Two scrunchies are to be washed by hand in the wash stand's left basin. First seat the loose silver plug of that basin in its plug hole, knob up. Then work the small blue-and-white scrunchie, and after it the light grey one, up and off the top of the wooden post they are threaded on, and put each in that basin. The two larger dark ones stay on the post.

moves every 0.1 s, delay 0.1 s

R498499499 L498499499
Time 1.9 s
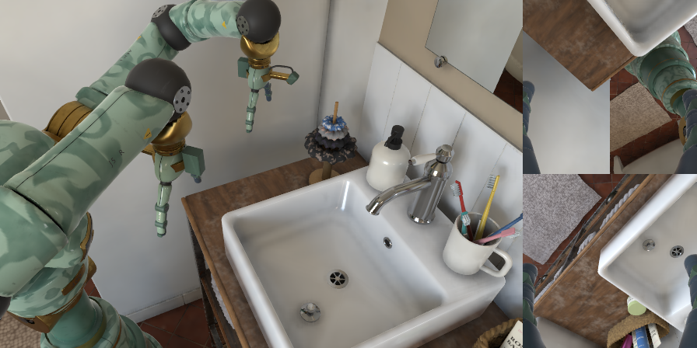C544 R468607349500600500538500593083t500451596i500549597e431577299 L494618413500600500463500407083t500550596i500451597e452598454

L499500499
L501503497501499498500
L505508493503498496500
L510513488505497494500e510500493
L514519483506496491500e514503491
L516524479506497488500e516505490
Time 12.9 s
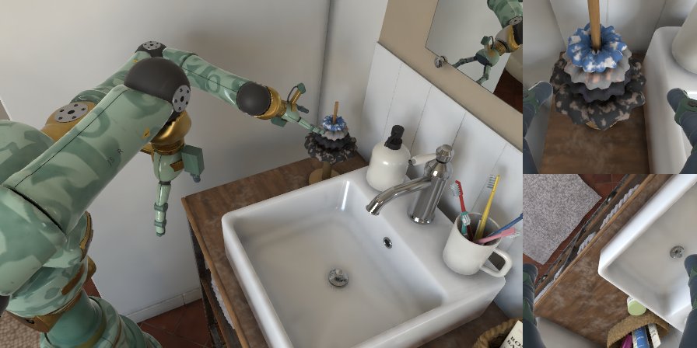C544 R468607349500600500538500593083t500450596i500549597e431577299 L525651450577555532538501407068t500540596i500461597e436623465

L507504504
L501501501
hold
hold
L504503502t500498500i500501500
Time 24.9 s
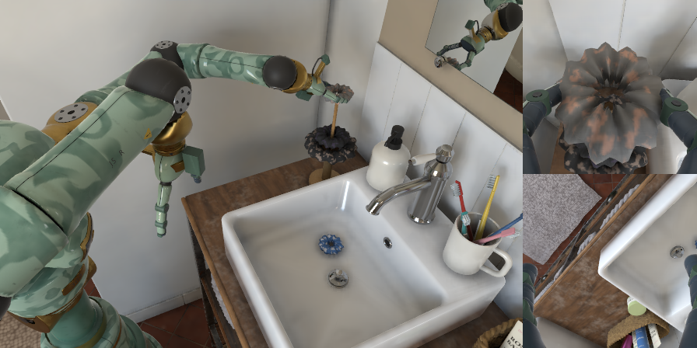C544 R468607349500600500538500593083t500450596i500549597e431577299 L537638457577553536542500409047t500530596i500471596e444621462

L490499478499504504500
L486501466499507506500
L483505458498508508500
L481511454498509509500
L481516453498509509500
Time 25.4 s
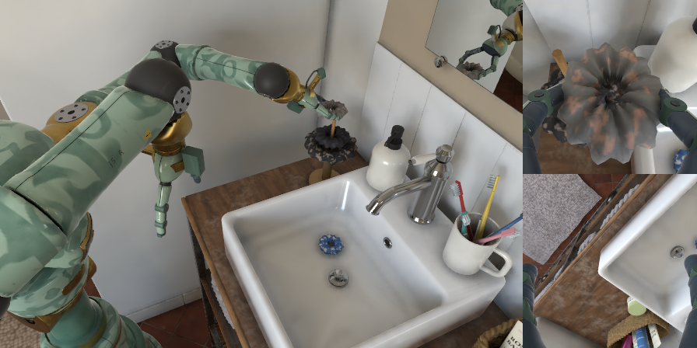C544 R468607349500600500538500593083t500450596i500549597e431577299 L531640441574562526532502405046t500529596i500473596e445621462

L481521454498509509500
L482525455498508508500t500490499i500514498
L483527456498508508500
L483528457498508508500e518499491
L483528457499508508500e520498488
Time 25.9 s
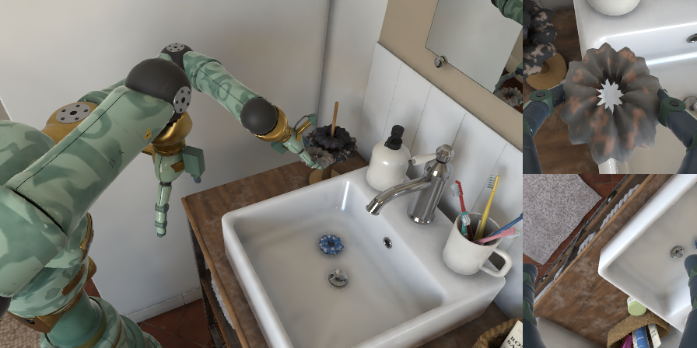C544 R468607349500600500538500593083t500450596i500549597e431577299 L522654417567573513516503401044t500528596i500474596e450621459

Re501500500 L483528458499508508500e522499485
L484531459498508508500e524501483
L487534462498508508500e523504481
L491539467498507507500
L495544474499506506500
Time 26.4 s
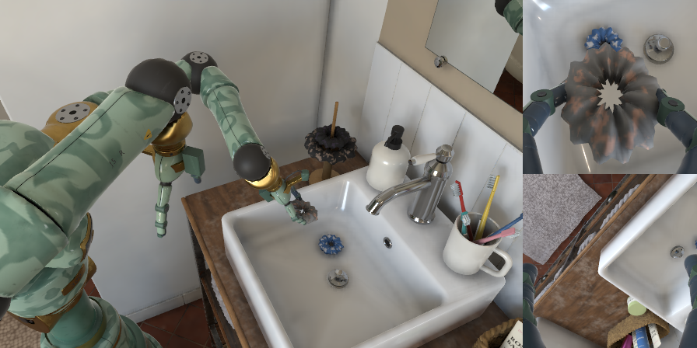C544 R468607349500600500538500593083t500450596i500549597e431577299 L514671396556583502501501400042t500528596i500474596e461621451

L501547484499505505500
L505546493499504503500
L505539498499503502500
L504530500
L502522500
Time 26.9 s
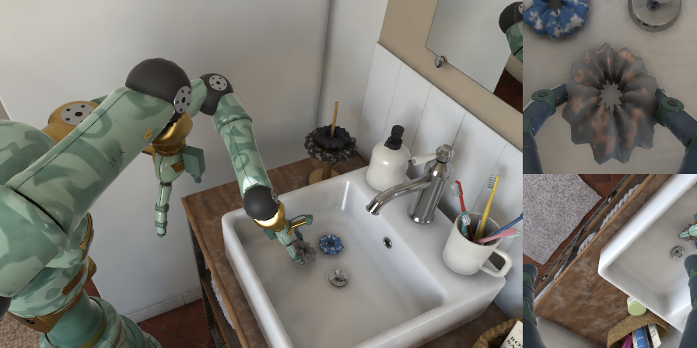C544 R468607349500600500538500593083t500450596i500549597e431577299 L516695390550586497494500400042t500527596i500475597e469628443

L499517500t500494500i500510499
L498509499t500498500i500503500
Lt500501500i500499500
L499499500t500503500i500496500
L499499500t500505500i500495500
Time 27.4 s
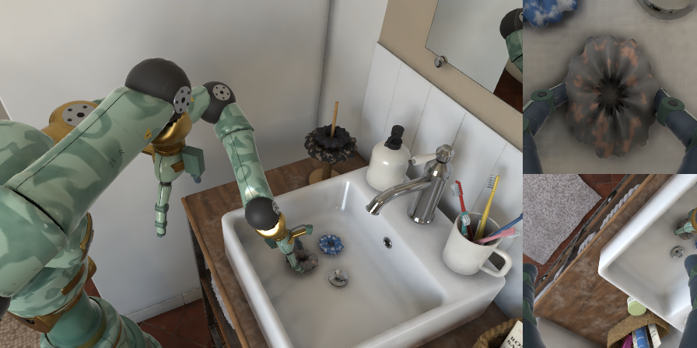C544 R468607349500600500538500593083t500450596i500549597e431577299 L516701390550586496494499400044t500528596i500474597e470632440

Lt500516500i500483500
Lt500514500i500484500
hold
hold
hold
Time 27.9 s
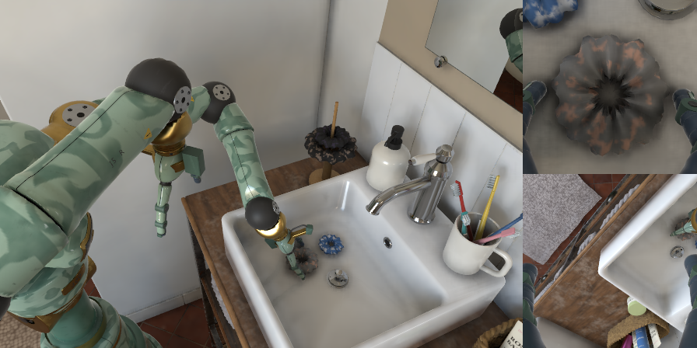C544 R468607349500600500538500593083t500450596i500549597e431577299 L516701390550586496494499400076t500544596i500457597e470632440

hold
hold
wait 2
L499490500e502494499
L499479500t500504500i500495500
L497468499t500505500
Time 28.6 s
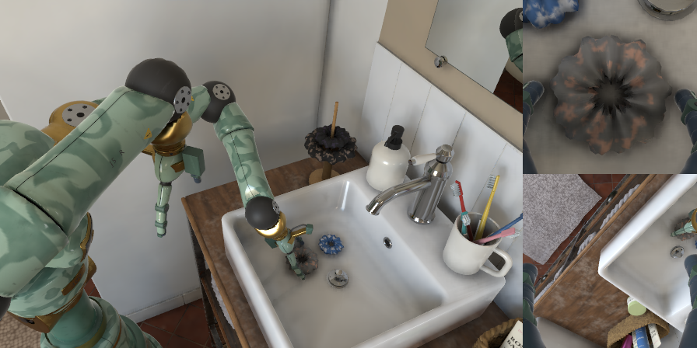C544 R468607349500600500538500593083t500450596i500549597e431577299 L517700390550586497494499400078t500544596i500456597e470631441

L495461499
L492456499
L489454500
L488453500
L487454500
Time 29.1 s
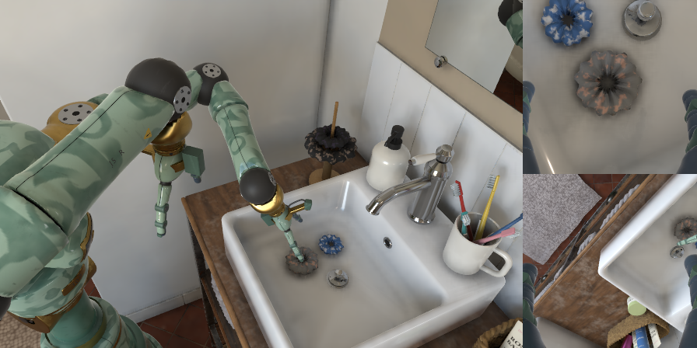C544 R468607349500600500538500593083t500450596i500549597e431577299 L514679390550586496494499400083t500549596i500451597e466624446

L488458500
L489464499
L491473499
L494481499
L496490500
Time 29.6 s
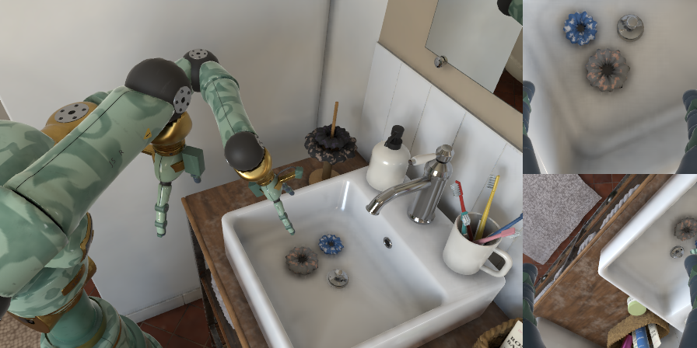C544 R468607349500600500538500593083t500450596i500549597e431577299 L508659390550586496494499400083t500549596i500451597e463619450

hold
hold
L499499499
hold
hold
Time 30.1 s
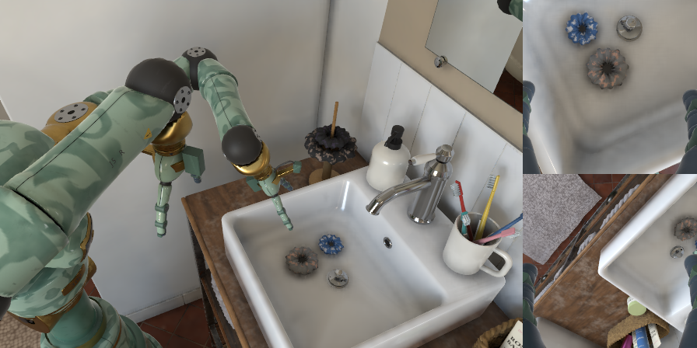C544 R468607349500600500538500593083t500450596i500549597e431577299 L508657391550586497494499400083t500549596i500451597e462618450

hold
hold
hold
hold
hold
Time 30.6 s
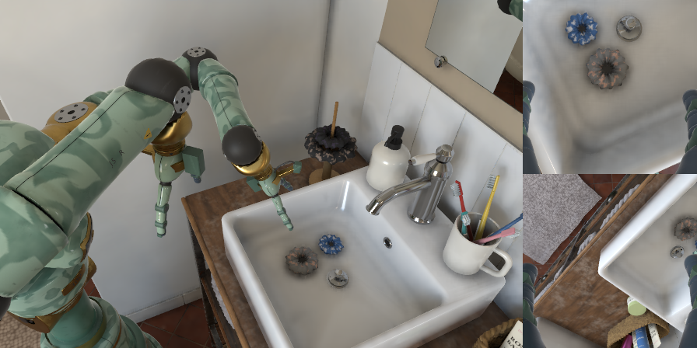C544 R468607349500600500538500593083t500450596i500549597e431577299 L508657390550586497494499400083t500549596i500451597e462618450

done
